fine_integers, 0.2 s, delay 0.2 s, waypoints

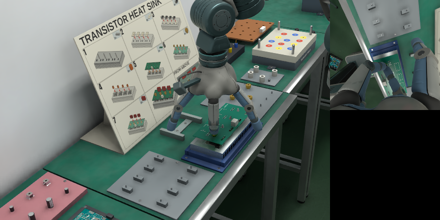R 397 316 84, 0 0 -100, 54 -84 0, 0, tips 0 -8 157, 97 0 155, 0 7 158, -97 0 156. Camera -92 1048 659, 56 -65 -51, -78 -62 -6
39725,31593,8448,30091,8920,-33,0,0,-842,15748,9747,0,15541,0,690,15782,-9735,0,15605

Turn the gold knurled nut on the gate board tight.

39714,31698,8263,31159,-3673,-62,0,0,-138,15346,9959,0,15425,0,-405,15084,-10035,0,15505
